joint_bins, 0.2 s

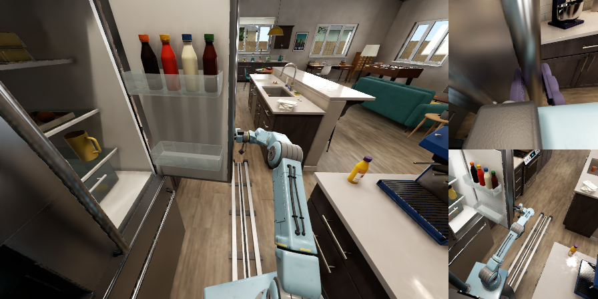R joints 20 62 16 54 -72 -106 100, 750 28 200, 14 99 -1, 99 -14 -1, 26. Torso joints 542. Base. Head -10 35. Camera 27 169 633, 81 -14 -57, -17 -98 0

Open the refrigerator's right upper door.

128 128 128 129 128 128 128 144 128 128 128 128 128 128
